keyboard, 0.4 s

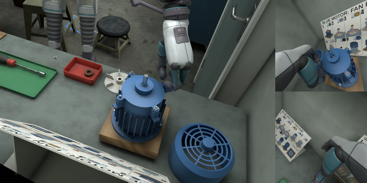R -383 256 434, 0 100 0, -4 0 -100, 119, tips 21 -14 152, 30 130 154, 6 130 155. L 131 439 445, -2 100 -1, -35 0 94, 2, tips 24 -42 133, 26 -75 136, 9 -54 92. Base. Camera 621, 9 73 67, 99 -12 0

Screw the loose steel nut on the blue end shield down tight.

L> a2 f1 i2 q44 j2 x1
